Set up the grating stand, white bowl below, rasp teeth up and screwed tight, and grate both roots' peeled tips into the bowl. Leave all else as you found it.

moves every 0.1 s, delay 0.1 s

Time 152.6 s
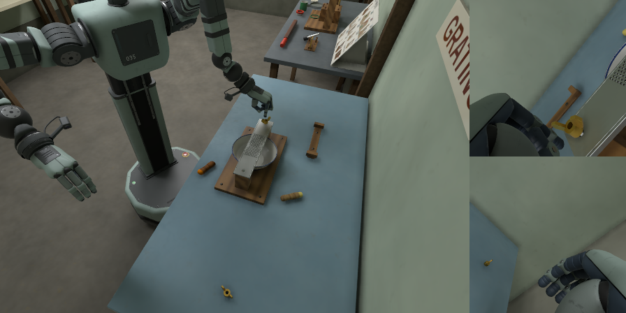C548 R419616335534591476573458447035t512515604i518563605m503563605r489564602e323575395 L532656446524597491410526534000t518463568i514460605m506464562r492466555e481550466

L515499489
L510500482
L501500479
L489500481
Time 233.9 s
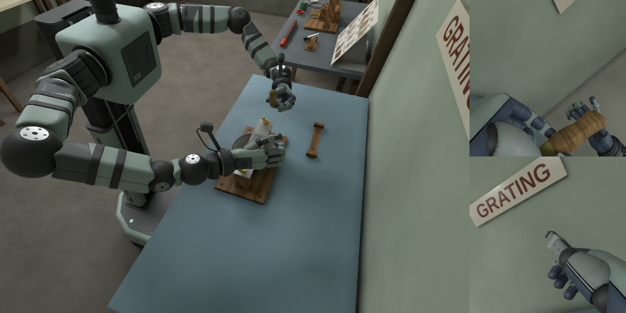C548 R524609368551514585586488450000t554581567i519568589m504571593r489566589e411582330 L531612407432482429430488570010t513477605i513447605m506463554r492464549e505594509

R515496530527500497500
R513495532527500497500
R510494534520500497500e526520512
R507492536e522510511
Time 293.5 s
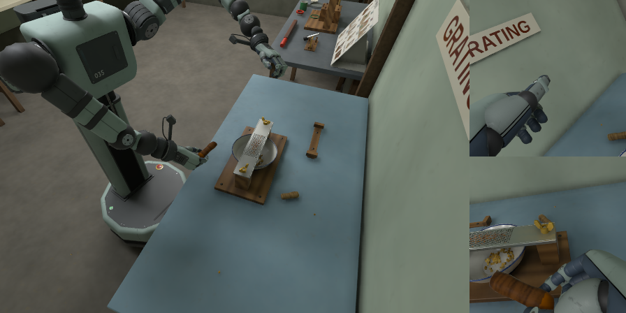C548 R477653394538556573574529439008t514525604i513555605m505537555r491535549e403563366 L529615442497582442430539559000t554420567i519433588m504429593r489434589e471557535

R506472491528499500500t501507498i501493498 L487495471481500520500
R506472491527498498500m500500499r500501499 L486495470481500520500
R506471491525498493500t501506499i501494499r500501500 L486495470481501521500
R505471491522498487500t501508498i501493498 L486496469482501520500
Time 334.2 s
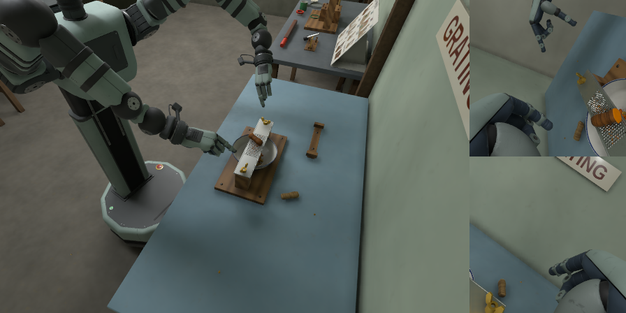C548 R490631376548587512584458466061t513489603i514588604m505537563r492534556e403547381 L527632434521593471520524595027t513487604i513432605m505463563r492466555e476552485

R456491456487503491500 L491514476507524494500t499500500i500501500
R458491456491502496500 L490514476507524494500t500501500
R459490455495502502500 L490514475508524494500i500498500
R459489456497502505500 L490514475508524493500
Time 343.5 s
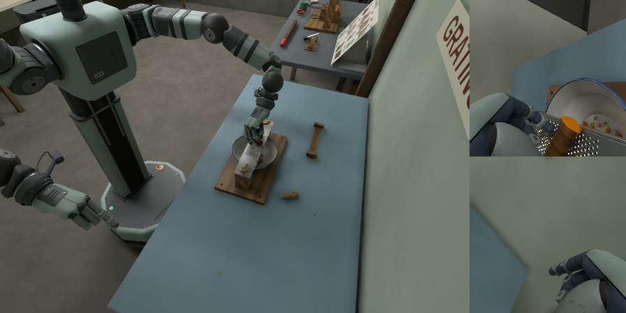C548 R433618315540590485585457468060t513490603i514588604m505537563r492534556e362538364 L522658416520595476577500564022t513485604i513436605m505463562r492466555e485587473

Lt500499500i499500500m500500501
Lt500496500i500502500
Lt500495500i500499500
hold
Lt500495500
Lt500494499
Lt500493499
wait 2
Lt500496499i500502500
Lt500491498i500507499m500500498r500500499
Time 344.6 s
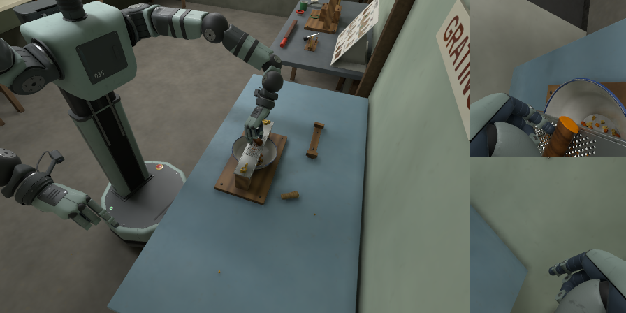C548 R433618315540590485585457468060t513490603i514588604m505537563r492534556e362538364 L522658416520595477577500564018t513482605i513437605m505463563r492466555e485586473

Lm500500497r500500498
Lt501492498i501506499r500500497
Lt501494499i501505499m500500497
Lt501493499i501506499m500500497r500500498
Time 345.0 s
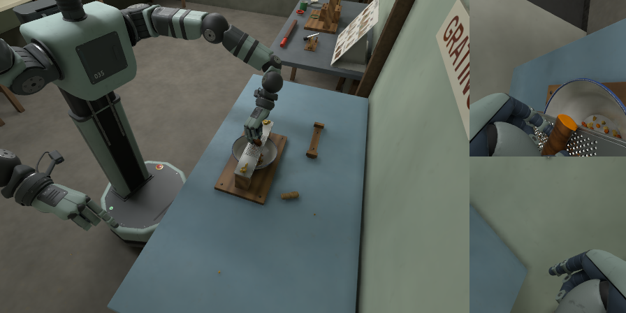C548 R433618315540590485585457468060t513490603i514588604m505537563r492534556e362538364 L522658416520595476577500564008t513475603i513443604m505463560r492466553e485587472

Li500507499r500500498
Lt500492498i500509498m500500497r500500498
Lt501491497i501511497r500500498
Lt501489497i502512497m500500498r500500498
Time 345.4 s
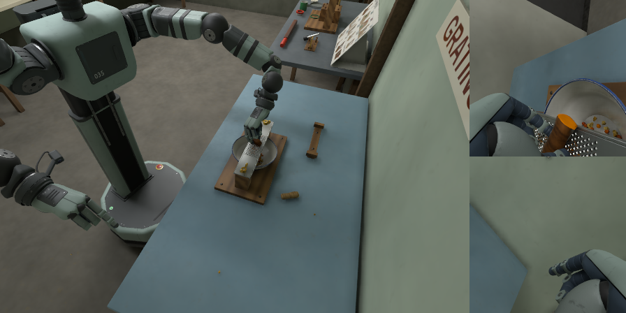C548 R433618315540590485585457468060t513490603i514588604m505537563r492534556e362538364 L522658416520595476577500564006t513473604i513444604m505463556r492466551e485587473

Lm500500498r500500498
Lm500500498r500499498
Lm500499498
hold
hold
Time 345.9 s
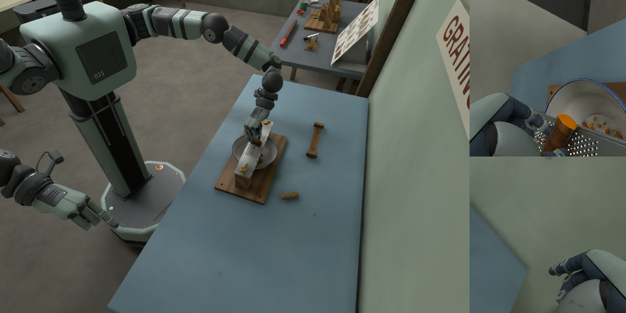C548 R433618315540590485585457468060t513490603i514588604m505537563r492534556e362538364 L522658416520595476577500564006t513472604i513444605m505463553r492465548e485587473

Lr500499499
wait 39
L498496502
L498492502
L499486501
L498483501
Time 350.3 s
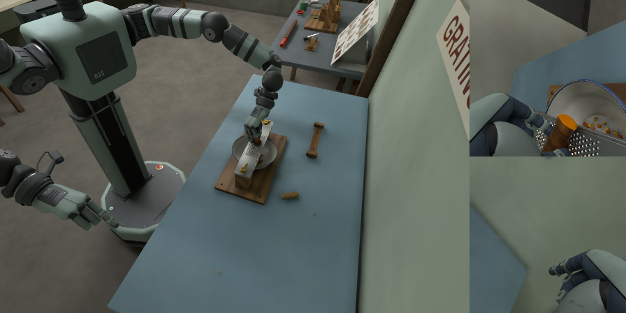C548 R433618315540590485585457468060t513490603i514588604m505537563r492534556e362538364 L522657416520595476577500564006t513472604i514444605m505462553r492464547e485585473

L498479501
L498480501
L498487501
L498495501
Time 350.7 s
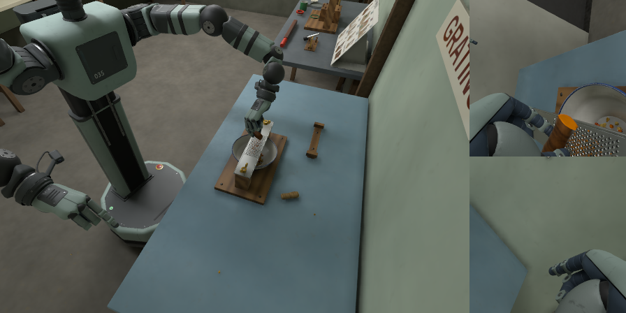C548 R433618315540590485585457468060t513490603i514588604m505537563r492534556e362538364 L522649416520595476577500564006t513472604i514444605m505462553r492464547e484580473

hold
hold
hold
hold
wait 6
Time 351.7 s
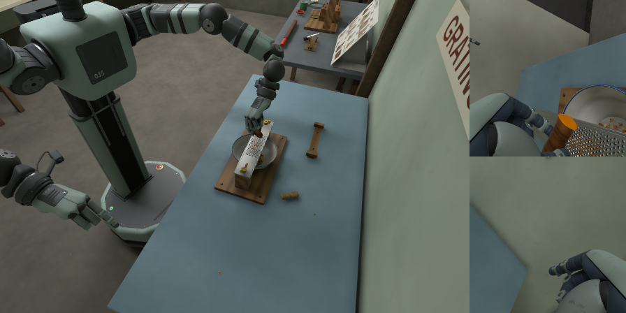C548 R433618315540590485585457468060t513490603i514588604m505537563r492534556e362538364 L522648416520595476577500564006t513472604i514444605m505462553r492464547e484580473

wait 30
Le500497503
Le501493506
Le501491509
Le502493510
Le501494510
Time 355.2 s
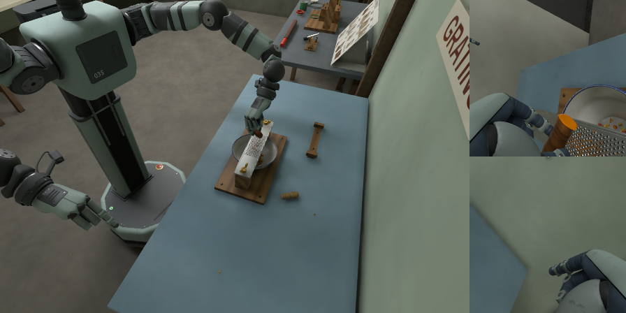C548 R433618315540590485585457468060t513490603i514588604m505537563r492534556e362538364 L522648416520595476577500564006t513472604i514444605m505462553r492464547e484576475

L497499501500499500500e501493509
L488501497500490500500e494478502
L477502493500479500500
L471503491500472499500
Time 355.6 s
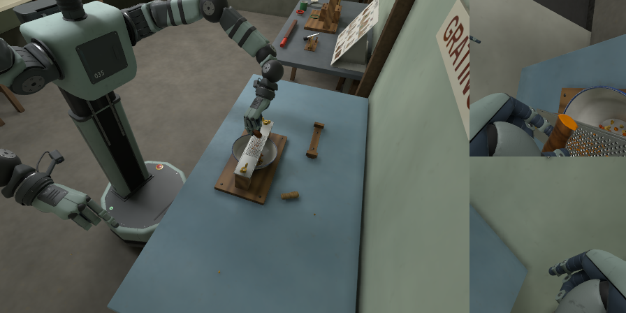C548 R433618315540590485585457468060t513490603i514588604m505537563r492534556e362538364 L520649415520595477573501568006t513472604i514445605m505462553r492464547e484570479

L470503492501471499500
L471504492501471500500
L472504492500472500500
L472504492500472500500
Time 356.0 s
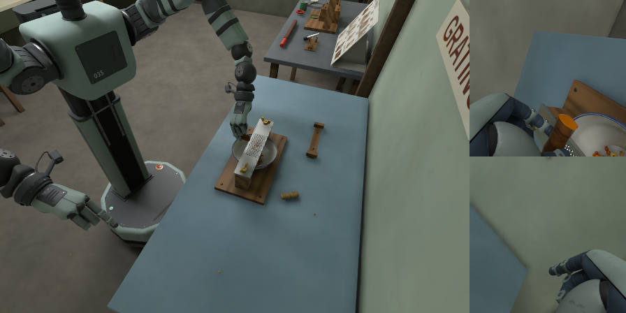C548 R432618315540590485584457468060t513490603i514588604m505537563r492534556e362538364 L508650412528595488540500592006t513472604i514445605m505462553r492464547e474554474

L472504492500472499500
L472504491500472499500
L472503491500472500500
L473504491500472500500e473497473
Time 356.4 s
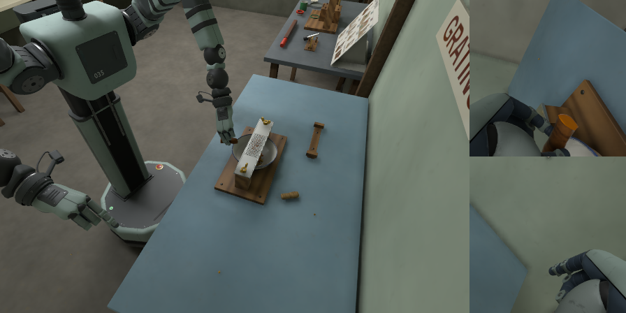C548 R433618315540590485585457468060t513490603i514588604m505537563r492534556e362538364 L497652408531595501500499600006t513472604i514445605m505462553r492464547e464547465

L474506492500471499500e475502472
L477512493499474499500e484512473
L479520494499477499500e496522475
L482531495500480500500e506535475
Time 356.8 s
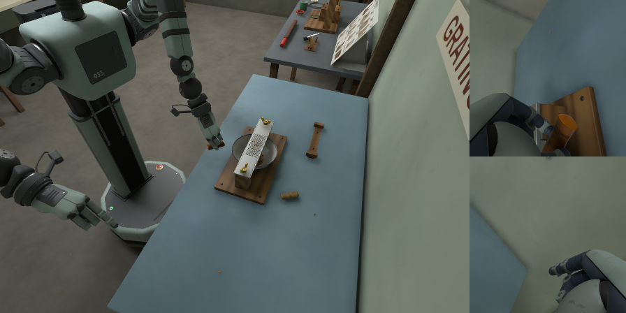C548 R432618315540590485584457468060t513490603i514588604m505537563r492534556e362538364 L486655404529595512462500592006t513472604i514445605m505462553r492464547e454547454

L487536496500483500500e511542478
L491535498500489500500e513541484
L494531500500495500500e513537490
L498525501e513531496
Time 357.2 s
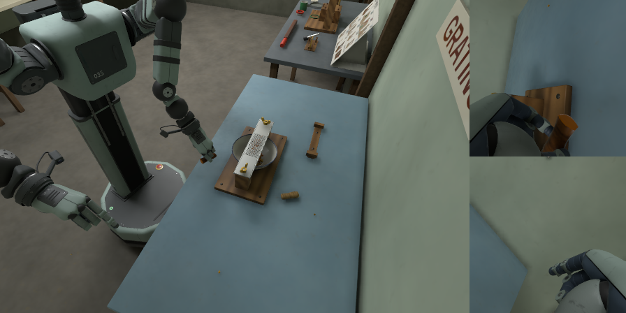C548 R433618315540590485585457468060t513490603i514588604m505537563r492534556e362538364 L479670402525595518441500580006t513472604i514445605m505462553r492464547e457563446

L499522502t502489496i501513496e514528500
L499513502e509517501
hold
L500500501
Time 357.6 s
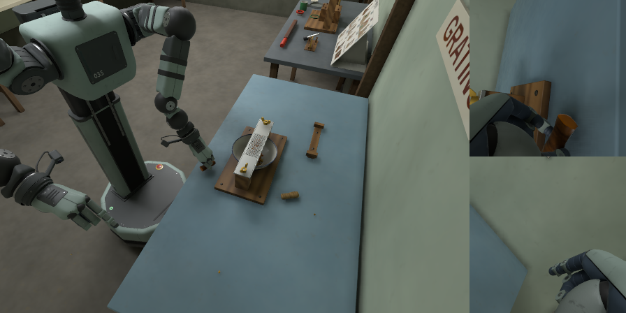C548 R433618315540590485585457468060t513490603i514588604m505537563r492534556e362538364 L479679402524595519440500580006t513473604i513445605m505462553r492464547e462573445

hold
hold
hold
hold
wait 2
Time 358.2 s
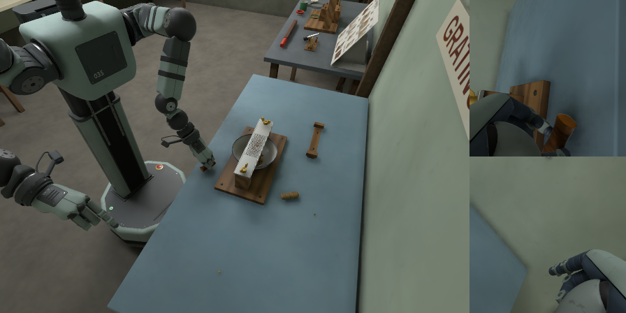C548 R433618315540590485585457468060t513490603i514588604m505537563r492534556e362538364 L479679402525595519440500580006t514473604i513445605m505462553r492464547e462574445

hold
hold
Lt500488497
hold
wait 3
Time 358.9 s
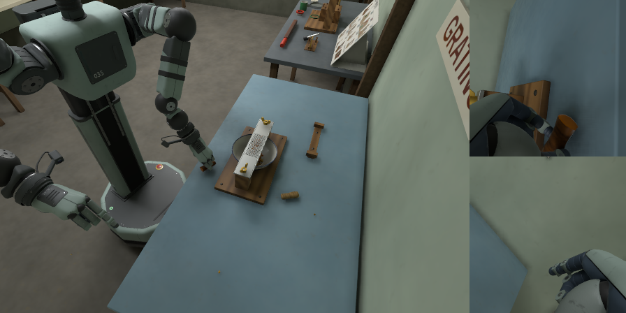C548 R433618315540590485585457468060t513490603i514588604m505537563r492534556e362538364 L479679402525595519440500580006t513473604i513445605m505462553r492464547e462574445

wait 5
L500500501
L500502501
L499504501
L499504501
L500504501
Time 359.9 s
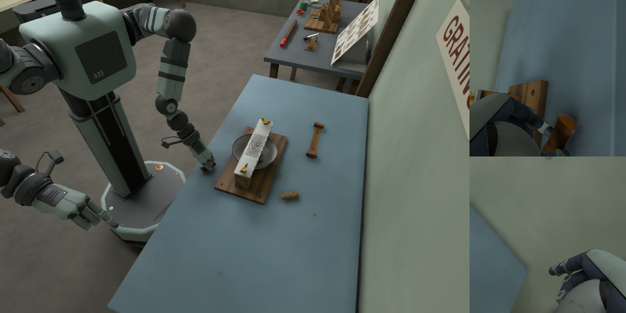C548 R433618315540590485585457468060t513490603i514588604m505537563r492534556e362538364 L479680402525595519440500580006t513473604i513445605m505462553r492464547e462574445

L500504502
L500504502
L499504501
L500499501
